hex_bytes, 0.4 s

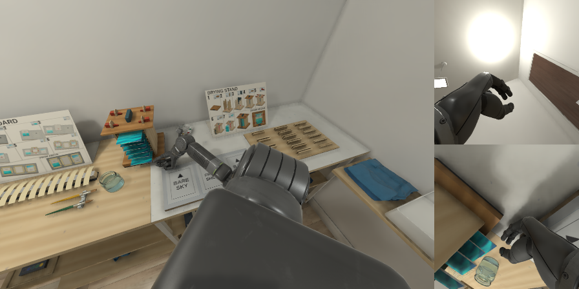R -319 616 469, -96 20 -20, 17 97 19, 13, tips 15 33 124, 24 62 125, 6 60 125, -10 40 66, -21 40 59. L -640 463 -353, -96 0 28, -5 99 -15, 13, tips 15 -33 124, 24 -61 126, 6 -61 125, -10 -40 66, -22 -39 60. Base. Head -63 46. Camera 668, 0 72 70, 100 0 0

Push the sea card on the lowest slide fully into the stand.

7F77ED7BB6A5967655DD68008008008008008008008008008008008007FE7F380F800803806800800800DDE800800800800800800800800800800800800800800800800800800800800
